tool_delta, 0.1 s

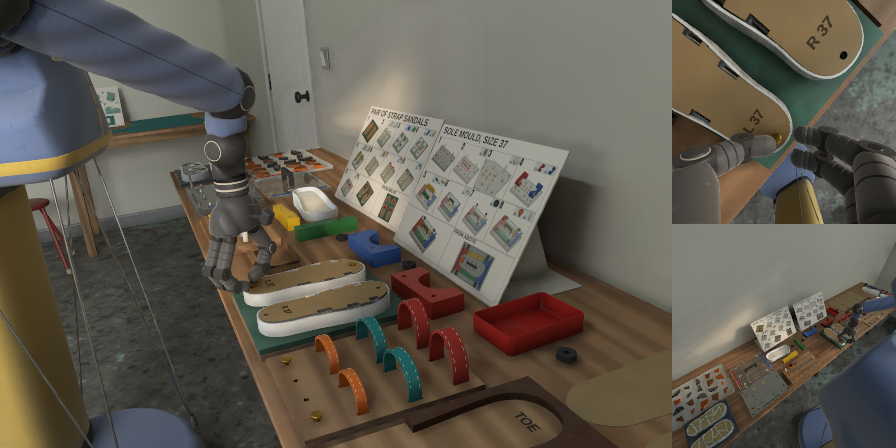R -210 437 1000, 0 100 0, -60 0 -80, 18, tips 0 -21 158, 15 20 160, -15 19 160. Base. Camera 474, -3 32 95, 100 9 0

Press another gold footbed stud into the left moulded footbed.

R500505501500500500501t500500500i500501500m500501500
